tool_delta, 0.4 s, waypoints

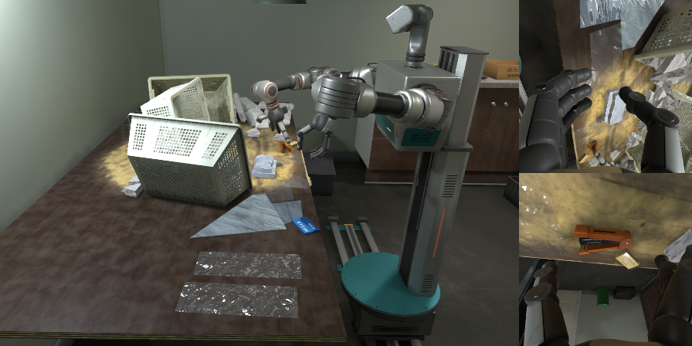R 119 607 1796, 34 94 8, -24 1 97, 126, tips 0 -76 145, 23 101 131, 0 74 147, -23 101 131. L 177 508 1341, -47 88 1, -88 -47 1, 36, tips 0 27 144, 23 -26 147, 0 -26 147, -23 -26 147. Base. Camera 1429, 0 41 91, 100 -1 0

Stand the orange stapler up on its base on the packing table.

R518499551499470500500t500500500i500504495m500500500r500504495 L500500500500500500501t500500500i500500500m500500500r500500500
